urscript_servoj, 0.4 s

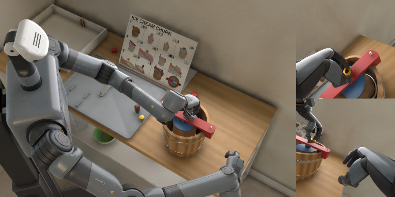R joints 42 41 -26 54 110 -58 -54, 694 -236 243, 5 49 -87, 68 62 38, 39, tips 17 19 124, 26 75 125, 6 75 124, -13 40 67. L joints 45 12 -53 78 5 -96 91, 630 25 246, 1 1 -100, -81 -58 -1, 23, tips 16 -26 123, 25 -67 125, 6 -64 124, -13 -40 63. Torso joints 844. Base. Camera 260 -834 1572, 13 59 -79, 97 -23 -2
servoj([0.7344, 0.7197, -0.4489, 0.9505, 1.9140, -1.0206, -0.9381]) # right
rq_move(151) # right
set_thumb([0.017, 0.019, 0.124]) # right
set_index([0.026, 0.075, 0.125]) # right
set_middle([0.006, 0.075, 0.124]) # right
set_ring([-0.013, 0.040, 0.067]) # right
servoj([0.7827, 0.2136, -0.9187, 1.3694, 0.0862, -1.6800, 1.5826]) # left
rq_move(195) # left
set_thumb([0.016, -0.026, 0.123]) # left
set_index([0.025, -0.067, 0.125]) # left
set_middle([0.006, -0.064, 0.124]) # left
set_ring([-0.013, -0.040, 0.063]) # left
set_torso([0.844])
set_base([0.000, 0.000, 0.0000])

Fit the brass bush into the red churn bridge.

servoj([0.7326, 0.7210, -0.4501, 0.9566, 1.9128, -1.0179, -0.9343]) # right
servoj([0.7671, 0.2895, -0.8826, 1.5240, 0.1179, -1.6900, 1.4432]) # left
rq_move(236) # left
set_thumb([0.018, -0.043, 0.119]) # left
set_index([0.024, -0.056, 0.122]) # left
set_middle([0.006, -0.056, 0.121]) # left
set_ring([-0.013, -0.041, 0.058]) # left
set_base([0.000, 0.000, 0.0002])
